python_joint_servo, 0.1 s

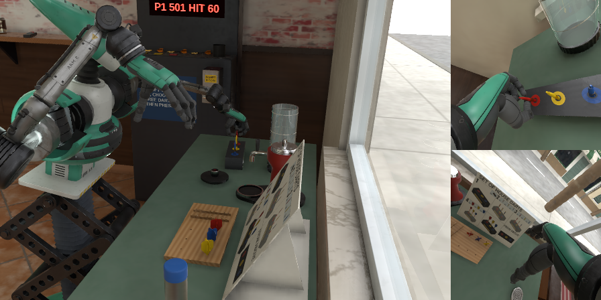R joints 112 79 -49 116 93 -106 36, 402 -326 406, 0 0 -100, 100 0 0, 96, tips 15 -12 123, 21 106 124, 4 106 125, -13 107 122, -28 104 102. L joints 104 99 -102 113 54 -60 51, 455 517 80, -5 8 -100, -88 -47 1, 6, tips 18 -32 107, 18 -62 107, 7 -43 74, -10 -40 66, -22 -39 60. Torso joints 196. Base. Camera 662 -1153 669, -14 92 -36, 99 16 2
right.servo_j([1.953, 1.377, -0.860, 2.029, 1.616, -1.846, 0.632])
right.gripper.move(0.096)
right.move_thumb(0.015, -0.012, 0.123)
right.move_index(0.021, 0.106, 0.124)
right.move_middle(0.004, 0.106, 0.125)
right.move_ring(-0.013, 0.107, 0.122)
right.move_little(-0.028, 0.104, 0.102)
left.servo_j([1.807, 1.736, -1.774, 1.972, 0.950, -1.048, 0.883])
left.gripper.move(0.006)
left.move_thumb(0.018, -0.032, 0.107)
left.move_index(0.018, -0.062, 0.107)
left.move_middle(0.007, -0.043, 0.074)
left.move_ring(-0.010, -0.040, 0.066)
left.move_little(-0.022, -0.039, 0.060)
torso.move(0.196)
base.move(0.000, 0.000, 0.000)

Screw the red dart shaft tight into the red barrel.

right.servo_j([1.952, 1.377, -0.860, 2.029, 1.616, -1.845, 0.632])
left.servo_j([1.780, 1.589, -1.750, 1.946, 0.856, -1.399, 1.408])
left.move_index(0.018, -0.061, 0.107)
left.move_little(-0.021, -0.039, 0.060)
